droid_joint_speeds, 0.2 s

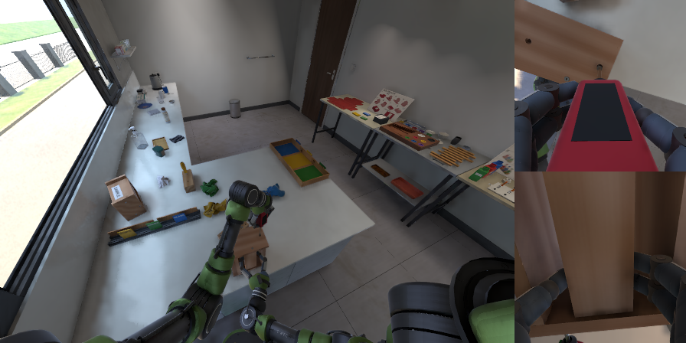R joints -62 -10 70 -92 -87 30, 433 -8 1002, 96 27 0, -27 96 0, 53, tips 0 -36 145, 12 35 146, -12 35 146. L joints -30 19 110 20 -93 156, 499 -64 1198, -1 1 -100, 48 -88 -1, 35, tips 0 26 144, 12 -27 146, -12 -25 146. Torso joints 839. Base. Head -6 43. Camera 113 -8 1850, 72 -7 -69, -10 -99 0

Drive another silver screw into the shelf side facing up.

[0.00, 0.00, 0.00, 0.00, 0.00, 0.00, 0.70, 0.000, 0.000, 0.000, 0.000, 0.000, 0.000, 0.000, 0.000, 0.000, 0.00, -0.01, -0.01, 0.00, 0.01, 0.00, 0.84, 0.000, 0.000, 0.000, 0.000, 0.000, 0.000, 0.000, 0.000, 0.000, 0.000, 0.000, 0.000, 0.00, 0.00, 0.00]
